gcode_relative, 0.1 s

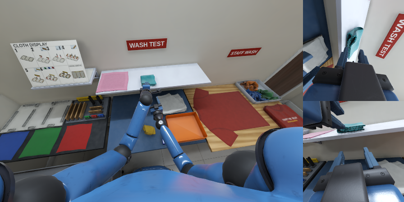R 623 -75 1114, 99 14 3, 13 -99 4, 62. L 687 -33 1211, 93 -8 -37, 37 -3 93, 34. Base. Head -6 52. Camera 105 -8 1761, 61 -7 -79, -11 -99 0

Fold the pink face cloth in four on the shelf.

T1 G91 G1 X-2.0 Y1.6 Z0.8 A-1.9 B0.2 C0.2 S61.8
T2 G91 G1 X-8.5 Y14.3 Z2.7 A0.0 B0.0 C0.3 S37.0
